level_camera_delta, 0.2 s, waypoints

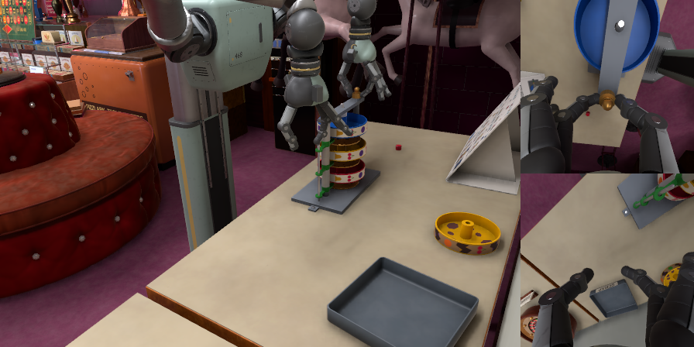R 80 339 867, -1 100 0, 91 1 41, 41, tips 0 -30 145, 23 102 129, 0 29 147, -23 98 133. L 260 326 1196, -3 100 -5, -86 0 51, 18, tips 0 19 145, 23 -78 145, 0 -17 146, -23 -84 143. Base. Camera 1385, -3 43 90, 100 6 0

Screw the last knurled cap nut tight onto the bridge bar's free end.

R500500500500500500501t500500499i500500500m500500500r500504496 L500498500500500500501t500501500i500500500m500499500r500498500 B500500500
